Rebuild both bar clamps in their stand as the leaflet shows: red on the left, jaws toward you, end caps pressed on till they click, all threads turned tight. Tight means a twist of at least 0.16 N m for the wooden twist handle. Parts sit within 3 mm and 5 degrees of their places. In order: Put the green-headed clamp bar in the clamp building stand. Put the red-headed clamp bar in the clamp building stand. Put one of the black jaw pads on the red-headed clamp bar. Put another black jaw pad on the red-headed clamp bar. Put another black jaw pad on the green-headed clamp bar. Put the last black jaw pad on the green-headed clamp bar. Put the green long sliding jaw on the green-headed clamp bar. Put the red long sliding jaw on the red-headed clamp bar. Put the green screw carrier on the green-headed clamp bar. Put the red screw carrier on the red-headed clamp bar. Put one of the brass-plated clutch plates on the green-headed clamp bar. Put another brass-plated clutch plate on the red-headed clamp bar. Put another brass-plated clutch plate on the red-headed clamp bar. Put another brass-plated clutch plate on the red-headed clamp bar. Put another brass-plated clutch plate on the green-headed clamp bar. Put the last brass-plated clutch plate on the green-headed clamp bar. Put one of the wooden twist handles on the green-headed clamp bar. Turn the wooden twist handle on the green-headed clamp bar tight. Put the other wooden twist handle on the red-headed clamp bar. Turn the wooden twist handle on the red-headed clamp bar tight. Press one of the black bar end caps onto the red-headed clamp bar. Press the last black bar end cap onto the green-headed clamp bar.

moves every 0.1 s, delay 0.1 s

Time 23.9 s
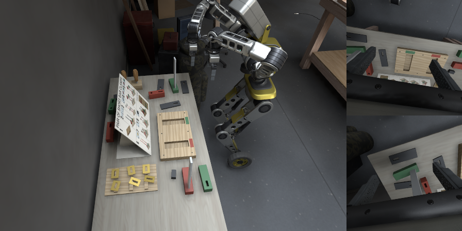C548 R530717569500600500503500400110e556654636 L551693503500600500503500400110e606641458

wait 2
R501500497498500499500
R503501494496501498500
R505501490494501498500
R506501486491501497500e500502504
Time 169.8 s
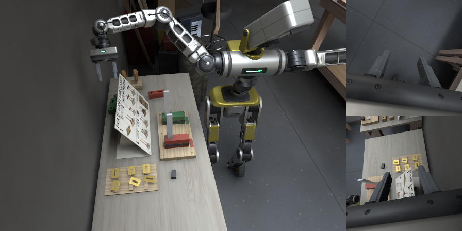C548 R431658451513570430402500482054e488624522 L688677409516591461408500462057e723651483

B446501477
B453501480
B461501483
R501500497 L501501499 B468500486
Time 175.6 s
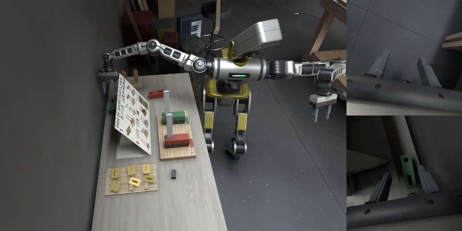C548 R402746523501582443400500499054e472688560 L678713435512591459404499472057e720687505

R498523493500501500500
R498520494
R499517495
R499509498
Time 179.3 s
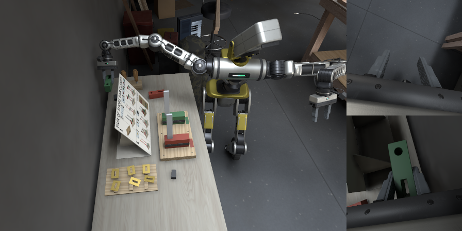C548 R404724523502582443400500496034e475679560 L678713435512591459404500472057e720687505

R510459498499495501500e504483493
R517456497498493500500e507480494
R530459498499488500500e513478504
R544469499500483500500e521477516
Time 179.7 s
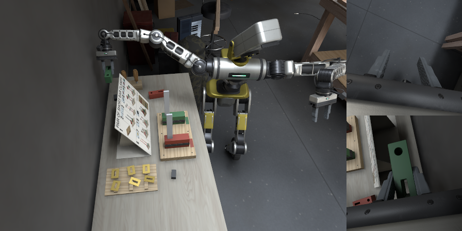C548 R409706522506581442401499489034e477671557 L678713435512591459404500472057e720687505

R553484499501479499500
R557500498501475499500
R555515497501471499500
R551527496500469499500
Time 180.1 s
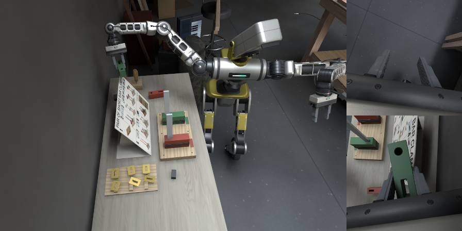C548 R430699521523582448409499460034e487663565 L678713435512591459404500471057e720687505

R546535496500469499500e505507514
R542540496500470499500e501510510
R539543498499470499500e498512508
R538544499499471499500
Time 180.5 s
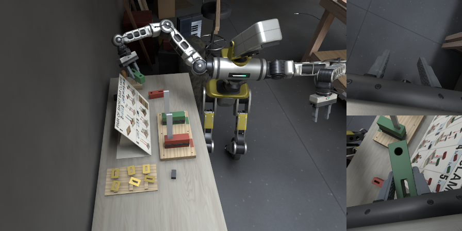C548 R450712519543582464435500424034e490665572 L678713435512591459404500472057e720687505

R538543501500473500500
R537542502500473500500
R536542503500473500500
R534543503500473500500
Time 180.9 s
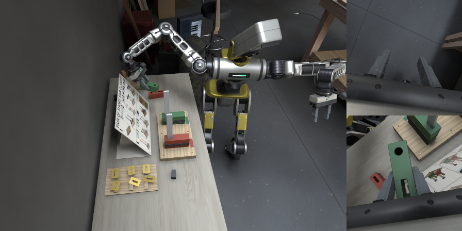C548 R467732519555582484473500404034e489670575 L678713435512591459404499472057e720687505

R531545503500472499500
R526547503500471499500
R520547503500471500500
R512544503500473500500
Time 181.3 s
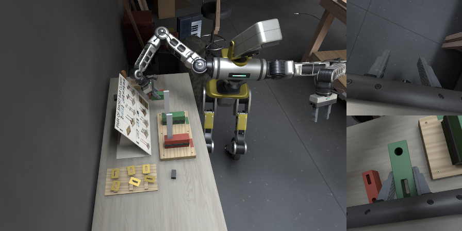C548 R480752520557582509515500401034e483676571 L678713435512591459404499472057e720687505

R505536503500479500500
R501526502500487500500
R499517501500493500500
R499511500
